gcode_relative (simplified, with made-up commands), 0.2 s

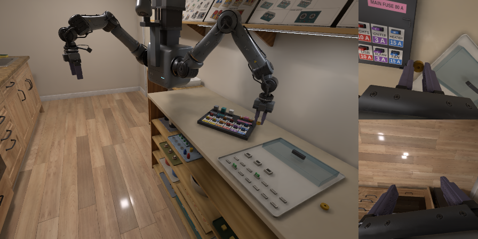R 566 -113 279, 0 0 -100, 0 100 0, 94. L -101 687 113, 0 0 -100, -24 97 0, 23. Base. Camera 825 1034 572, -60 -64 -47, -75 66 5

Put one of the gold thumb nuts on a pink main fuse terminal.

T2 G91 G1 X-26.7 Y-38.7 Z0.4 A0.2 B0.0 C6.7 S0.0
